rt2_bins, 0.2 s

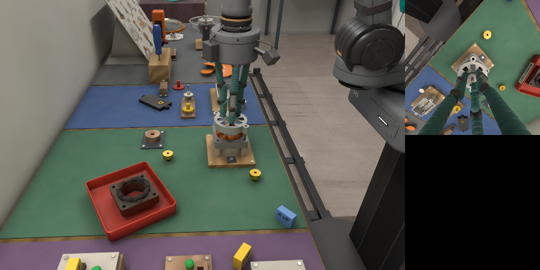R 476 20 114, 0 0 -100, 1 100 0, 23. Base. Camera 569 663 489, -3 -83 -56, -100 4 -1

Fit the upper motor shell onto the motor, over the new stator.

0 128 128 124 128 128 128 224 128 128 128
